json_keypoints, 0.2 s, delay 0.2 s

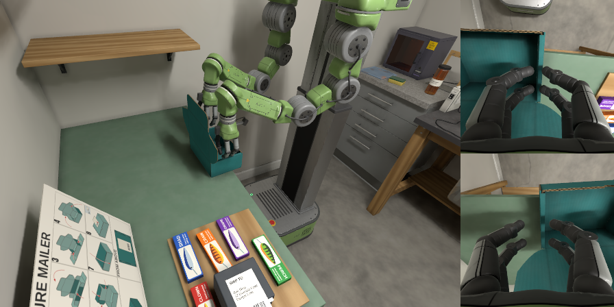R 478 -106 941, 17 0 -99, -2 100 0, 40, tips 18 -28 147, 18 28 147, -18 28 146, -18 -28 146. L 480 121 924, 0 0 -100, -6 100 0, 12, tips 19 15 146, 18 -13 145, -18 -13 146, -18 12 146. Base. Camera 831 803 1550, -37 -68 -64, -89 44 4
{"right": {"points": [457.8, -106.3, 1059.2, 478.8, -135.8, 940.9, 477.3, -76.2, 940.8], "thumb": [18.4, -27.8, 146.7], "index": [18.4, 27.8, 146.6], "middle": [-18.4, 27.7, 146.3], "ring": [-18.4, -27.6, 146.4]}, "left": {"points": [480.2, 121.1, 1043.6, 479.4, 137.3, 923.6, 481.2, 105.6, 923.6], "thumb": [18.5, 14.5, 145.7], "index": [18.4, -13.3, 145.4], "middle": [-18.4, -12.7, 145.6], "ring": [-18.4, 11.9, 145.7]}, "base": [0.0, 0.0, 0.000]}

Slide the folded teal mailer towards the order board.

{"right": {"points": [457.4, -106.2, 1059.2, 478.4, -135.9, 940.9, 477.0, -75.8, 940.9], "index": [18.4, 27.8, 146.0], "middle": [-18.4, 27.8, 146.2], "ring": [-18.4, -27.3, 146.3]}, "left": {"points": [480.3, 121.4, 1043.2, 479.7, 132.7, 923.2, 481.0, 110.8, 923.2], "thumb": [18.5, 8.8, 146.5], "index": [18.4, -8.1, 146.3], "middle": [-18.4, -6.6, 146.5], "ring": [-18.4, 6.2, 146.3]}}
